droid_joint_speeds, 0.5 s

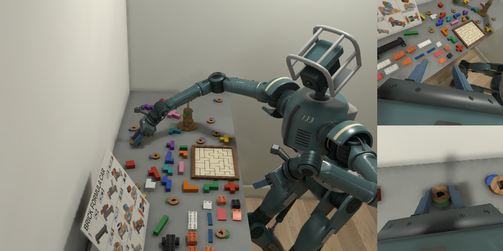R joints 82 63 -100 66 -104 37 29, 620 -528 16, 60 -15 -79, -25 -97 0, 43. L joints 85 77 -63 114 -58 72 -32, 419 235 258, 24 -66 -71, -94 -34 0, 62. Torso joints 299. Base. Camera 1148 1181 1135, -37 -78 -50, -91 41 3

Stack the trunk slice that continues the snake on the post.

[0.26, 0.36, 0.05, 0.71, -0.41, 0.50, 0.62, 0.70, 0.00, 0.00, 0.00, 0.00, 0.00, 0.00, 0.00, 0.44, 0.000, 0.000, 0.000, 0.000]
